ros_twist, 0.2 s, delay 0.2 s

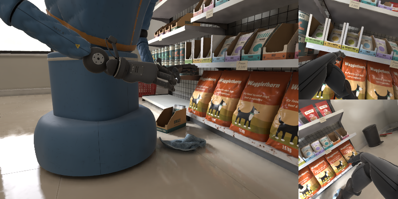R 363 -105 364, 2 91 -41, 100 -1 2, 96, tips 17 -13 122, 29 106 123, 6 107 125, -18 107 121. L 370 326 353, 86 -13 -49, -35 -85 -39, 96, tips 17 37 107, 32 -130 106, 6 -131 108, -20 -131 104. Camera 615 -695 407, -43 89 -17, 90 43 -1

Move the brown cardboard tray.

right_twist: {linear: {x: 0.001, y: 0.001, z: 0.000}, angular: {x: 0.00, y: 0.00, z: 0.00}}
right_gripper: {position: 0.096}
right_thumb: {thumb_x: 0.000, thumb_y: 0.000, thumb_z: 0.000}
right_index: {index_x: 0.000, index_y: 0.000, index_z: 0.000}
right_middle: {middle_x: 0.000, middle_y: 0.000, middle_z: 0.000}
right_ring: {ring_x: 0.000, ring_y: 0.000, ring_z: 0.000}
left_twist: {linear: {x: -0.183, y: 0.165, z: -0.252}, angular: {x: 1.18, y: 0.96, z: -1.49}}
left_gripper: {position: 0.096}
left_thumb: {thumb_x: 0.000, thumb_y: 0.000, thumb_z: 0.000}
left_index: {index_x: 0.000, index_y: 0.000, index_z: 0.000}
left_middle: {middle_x: 0.000, middle_y: 0.000, middle_z: 0.000}
left_ring: {ring_x: 0.000, ring_y: 0.000, ring_z: 0.000}
